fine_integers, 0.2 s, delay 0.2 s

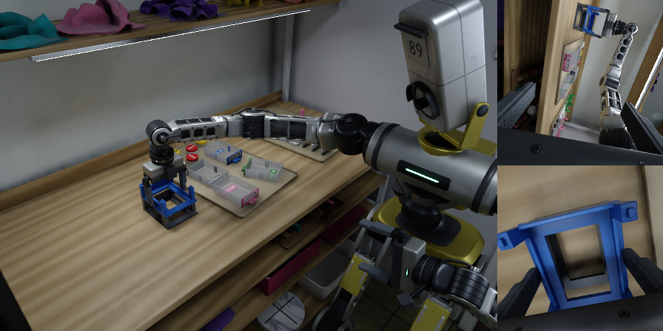R 418 -602 66, 0 0 -100, -100 0 0, 105. L 266 -28 146, 0 -99 -17, 0 -17 99, 110. Base. Camera 883 214 738, -60 -60 -53, -71 70 1
41761,-60156,6642,-22156,22260,-12,10514,26576,-2794,14644,17423,-11,-8,11000,0,0,0

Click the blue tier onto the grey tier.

41755,-60171,7322,-22164,22262,-1,11000,26574,-2778,14627,17423,-12,-8,11000,1,-1,0
